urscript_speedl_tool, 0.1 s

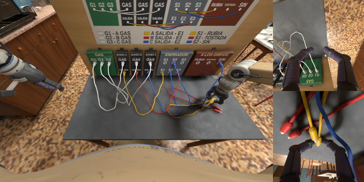R 534 551 325, 33 94 13, -37 0 93, 10, tips 0 -13 145, 0 13 145. L -362 326 248, 4 98 21, -99 0 17, 27, tips 0 22 146, 0 -22 146. Base. Head 0 54. Camera 567, 0 81 58, 100 0 0

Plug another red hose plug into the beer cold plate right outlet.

speedl(in_tool([0.000, 0.000, 0.000, 0.00, 0.00, 0.00]), a=5) # right
rq_move(255) # right
set_thumb([0.000, 0.000, 0.000]) # right
set_index([0.000, 0.000, 0.000]) # right
speedl(in_tool([0.000, 0.000, 0.000, 0.00, 0.00, 0.00]), a=5) # left
rq_move(200) # left
set_thumb([0.000, 0.000, 0.000]) # left
set_index([0.000, 0.000, 0.000]) # left
set_base([0.000, 0.000, 0.00])
set_head([0.00, 0.00])
